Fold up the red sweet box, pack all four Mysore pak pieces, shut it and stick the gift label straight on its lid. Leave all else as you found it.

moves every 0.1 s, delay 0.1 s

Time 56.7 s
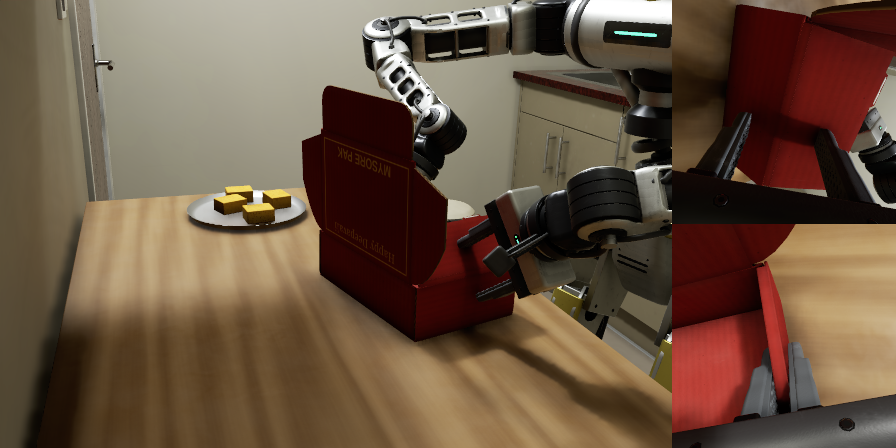C519 R511593497444576468450499587009e525525580 L544582451461563567468422554055e638538408

L496506508474500485500
L497506506472500485500
L498507504474500486500
L499505502483500491500
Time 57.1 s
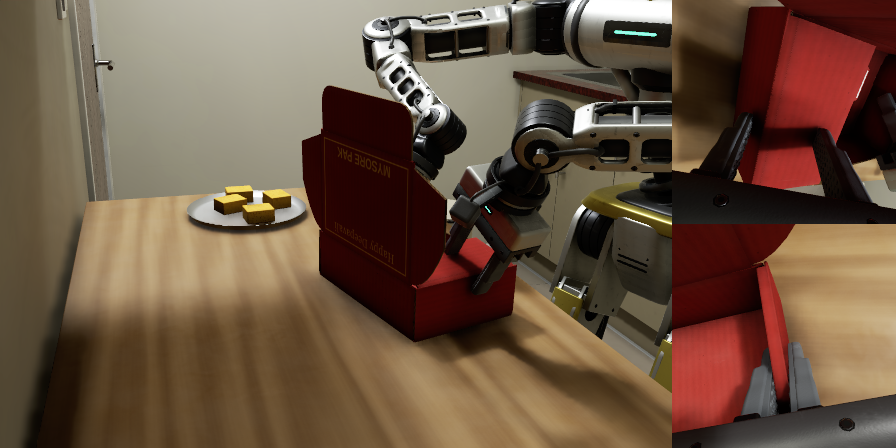C519 R511593497444576468450500587009e525525580 L543584454477589539456455577055e625529410

L500502500493500496500
L500501499
hold
hold
L496507497488500505500
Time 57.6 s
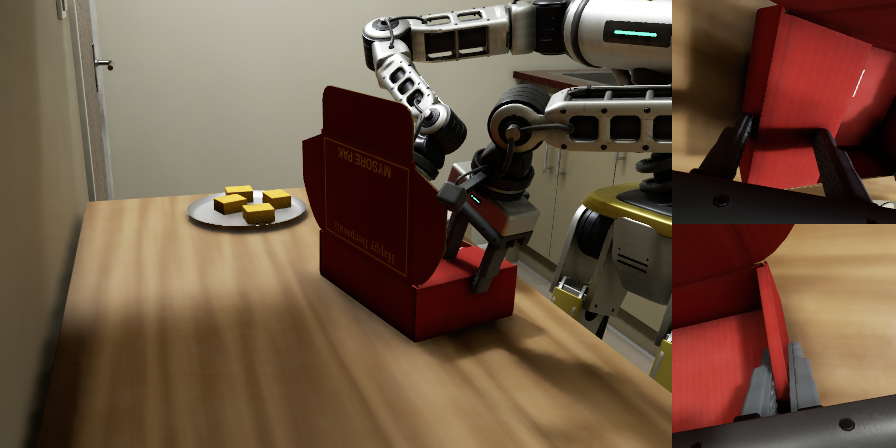C519 R511593497444576468450500587009e525525579 L543584455483594530453465581055e619526412

L492512494476499510500e492490503
L493513494475498511500e490489504
L495512493479497509492e489496506
L498513492480496508500e490500506
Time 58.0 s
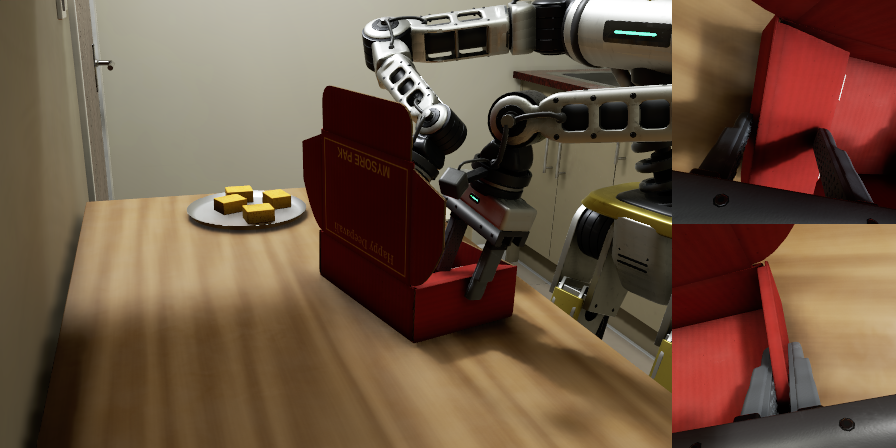C519 R511593497444576468451500587009e525525579 L540588453473596506455482587055e616522413

L498513491480495510490
L498511489483496514488
L497509488487498517493
L497505488490500516500
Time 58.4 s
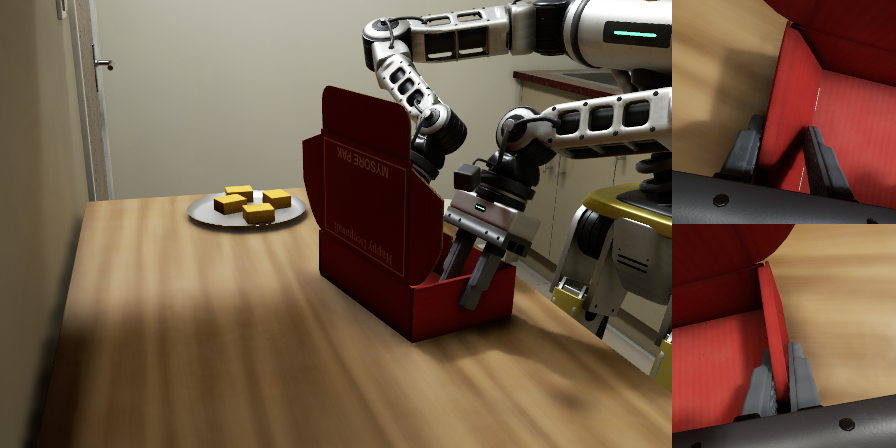C519 R511593497444576468451500587009e525525579 L539592450459588478451499587036e613524415

L497500490493500512475
L498499493496499507500
hold
hold
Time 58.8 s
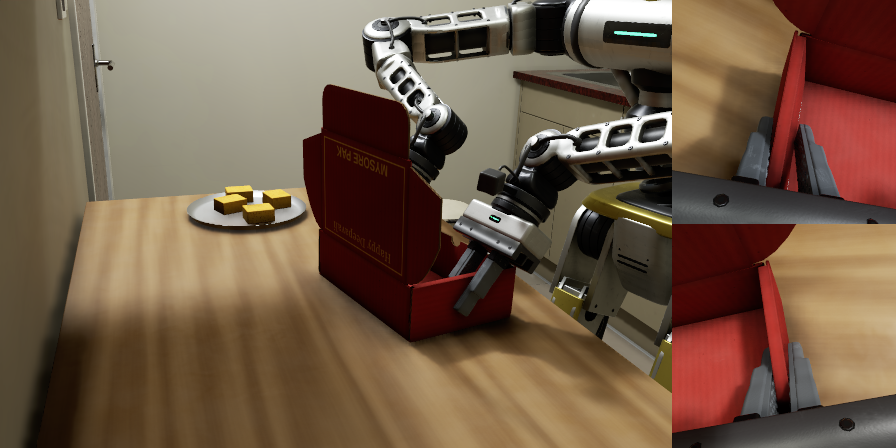C519 R511592496444576469451500587009e525525579 L538593447443577470452498588020e616527414

L500501496498499499500
hold
hold
hold
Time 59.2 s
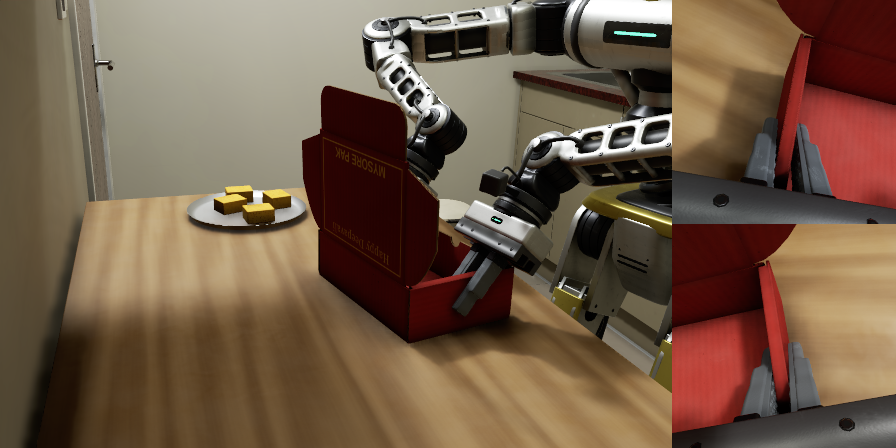C519 R511593497444577469452500587009e525525579 L538593447443577470452498588013e616527413

hold
hold
L499501498499499499518
hold
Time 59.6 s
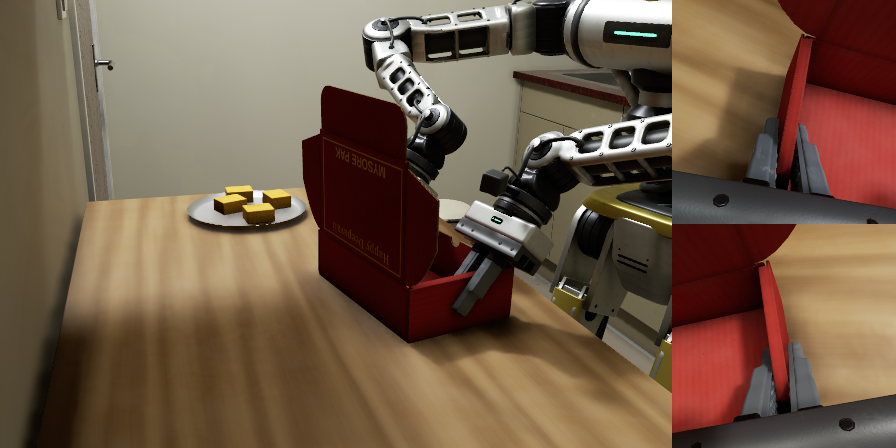C519 R511593497444577469452500587009e525525579 L539593447443576470452499588012e616527413

hold
hold
hold
L500500499499500500490
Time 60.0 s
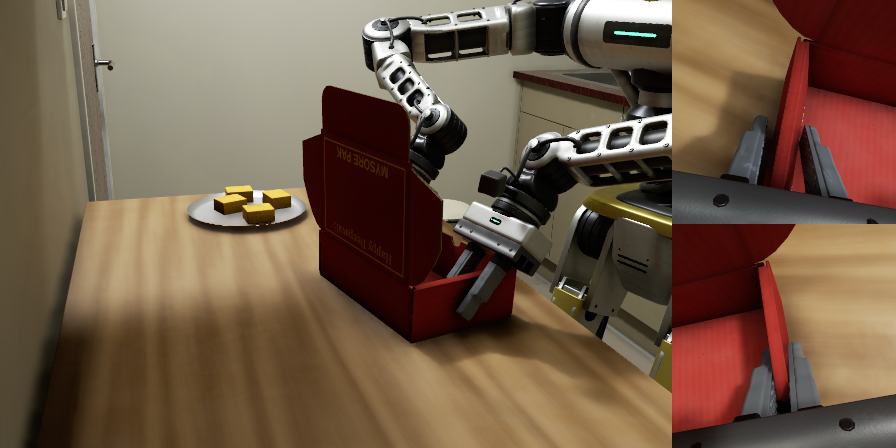C519 R511593496444577468451500587009e525525579 L538593446444577469451499587030e616527414

hold
hold
L500500500500500500480
hold
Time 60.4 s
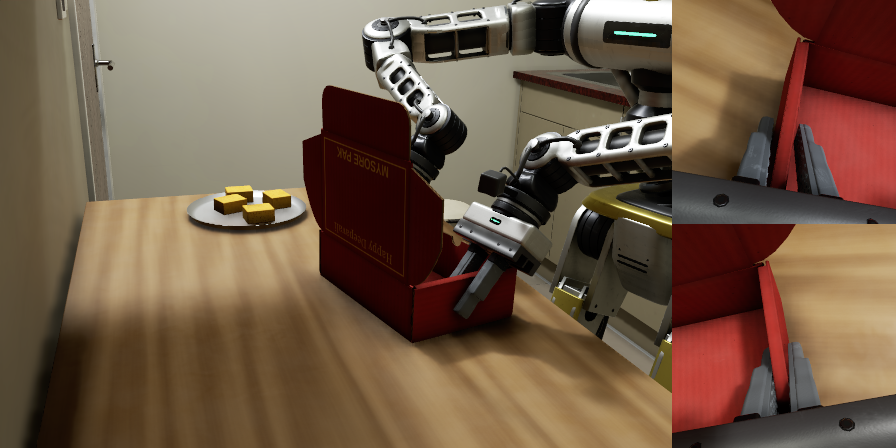C519 R511593496444577468451500587009e525525579 L538593446444577469451500587020e616527414

hold
hold
L500506500
L500512500
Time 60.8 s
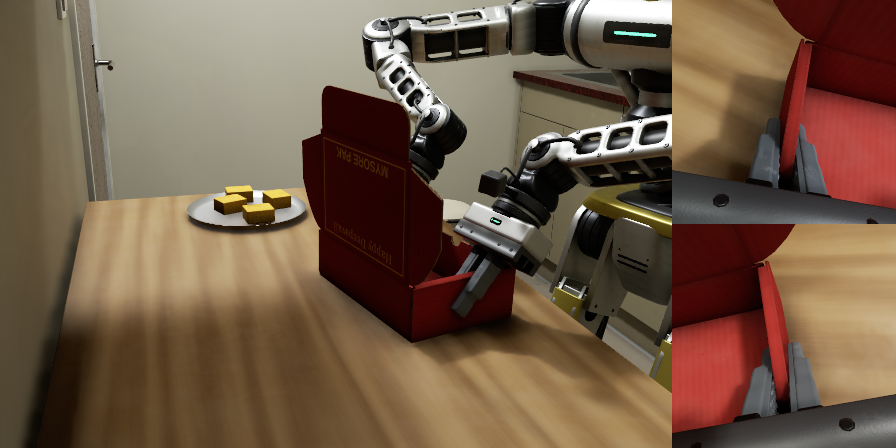C519 R511593497444577468451500587009e525525579 L538593446444576469451500587009e616527414

L500517500
L500521500e497507503
hold
L501520499500499498524
